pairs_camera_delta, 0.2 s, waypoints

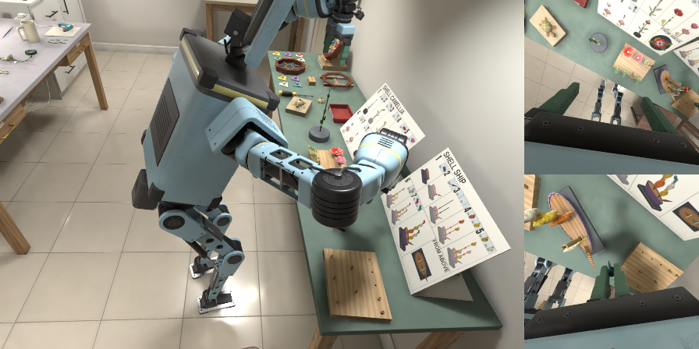R 324 73 1006, -8 74 66, 68 53 -51, 10. L 263 -438 1195, -8 74 66, 33 65 -69, 110. Base. Camera 890, 8 -74 -66

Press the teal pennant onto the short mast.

R: position x=-5 y=-37 z=+33 rotation rx=+1.0 ry=-5.9 rz=-5.4 grip=-10 | L: position x=+0 y=+0 z=+0 rotation rx=-0.1 ry=+0.1 rz=-0.1
